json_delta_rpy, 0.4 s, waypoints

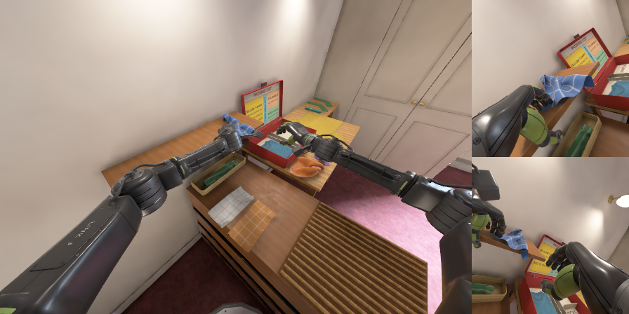R 679 -259 1065, 62 28 -73, 72 16 68, 29, tips 15 25 124, 21 69 125, 4 69 125, -13 69 121, -28 72 109. L 731 -47 1026, 47 -8 -88, -88 -13 -46, 60, tips 15 -11 124, 21 -84 125, 4 -88 125, -13 -84 122, -27 -82 111. Base. Head -5 40. Camera 109 -10 1449, 76 -6 -65, -9 -100 0

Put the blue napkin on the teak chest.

{"right": {"position": {"x": 0.0, "y": 0.0, "z": 0.2}, "grip": 0.30, "thumb": {"thumb_x": 0.3, "thumb_y": 0.5, "thumb_z": 0.1}, "index": {"index_x": 0.0, "index_y": -0.1, "index_z": 0.0}, "middle": {"middle_x": 0.0, "middle_y": -0.2, "middle_z": -0.1}, "ring": {"ring_x": 0.0, "ring_y": 0.1, "ring_z": 0.0}, "little": {"little_x": -0.2, "little_y": -0.2, "little_z": 0.0}}, "left": {"position": {"x": -8.7, "y": -0.6, "z": -2.0}, "rotation": {"roll": 0.1, "pitch": -2.1, "yaw": 1.0}, "grip": 0.54, "thumb": {"thumb_x": 0.1, "thumb_y": -4.2, "thumb_z": 0.0}, "index": {"index_x": 0.0, "index_y": 4.2, "index_z": 0.0}, "middle": {"middle_x": 0.0, "middle_y": 5.3, "middle_z": 0.0}, "ring": {"ring_x": 0.0, "ring_y": 6.9, "ring_z": 0.1}, "little": {"little_x": -0.9, "little_y": 2.6, "little_z": -1.6}}}
